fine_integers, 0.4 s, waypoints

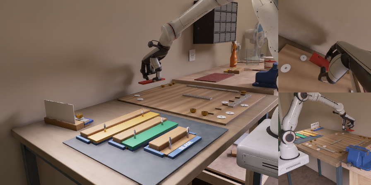R 763 -90 73, 0 0 -100, 98 -21 0, 22, tips 24 37 155, 24 97 157, 9 63 95, -14 59 85, -31 58 76. Camera -38 858 317, 67 -71 -24, -73 -68 -4
76264,-9036,7288,-24455,-19689,-63,2202,2407,3658,15516,2399,9680,15660,919,6301,9453,-1411,5855,8461,-3090,5773,7638

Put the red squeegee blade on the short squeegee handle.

70774,-4015,10104,-24132,-19997,-64,697,2507,5061,15021,2598,8381,15166,920,6309,9244,-1410,5968,8267,-3017,5777,7566
